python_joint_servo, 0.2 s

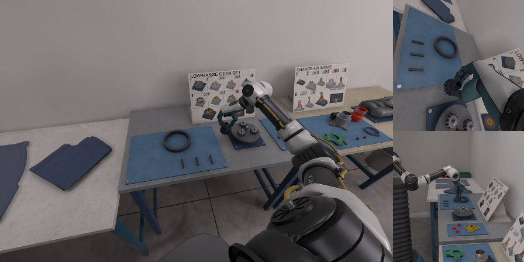R joints 19 59 88 81 -77 -35, 469 -488 131, -1 1 -100, 82 57 0, 18, tips 15 30 124, 24 63 125, 6 63 125, -10 42 56, -22 42 51. Torso joints 401. Base. Head -33 43. Camera 66 -52 640, 61 -39 -69, -54 -84 0
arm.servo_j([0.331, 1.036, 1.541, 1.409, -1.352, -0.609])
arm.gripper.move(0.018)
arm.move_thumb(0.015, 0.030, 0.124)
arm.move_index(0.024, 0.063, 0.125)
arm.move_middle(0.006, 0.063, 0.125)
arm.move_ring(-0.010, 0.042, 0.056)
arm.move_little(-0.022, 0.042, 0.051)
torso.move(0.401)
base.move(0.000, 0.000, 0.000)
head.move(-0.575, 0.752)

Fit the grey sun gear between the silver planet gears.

arm.servo_j([0.379, 1.096, 1.373, 1.452, -1.354, -0.699])
arm.gripper.move(0.003)
arm.move_thumb(0.018, 0.056, 0.115)
arm.move_index(0.022, 0.049, 0.121)
arm.move_middle(0.005, 0.051, 0.120)
arm.move_little(-0.022, 0.041, 0.051)
